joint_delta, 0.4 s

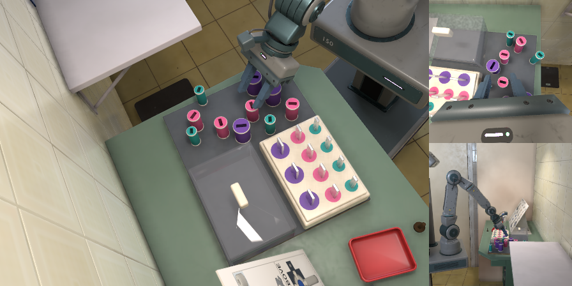R joints -24 2 -29 138 -9 7 -167, 482 -44 125, 54 -8 -84, -16 -99 -1, 41. Torso joints 478. Camera 781 285 874, -20 -37 -91, -70 70 -13

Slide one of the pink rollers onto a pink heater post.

R561531553513558456440500
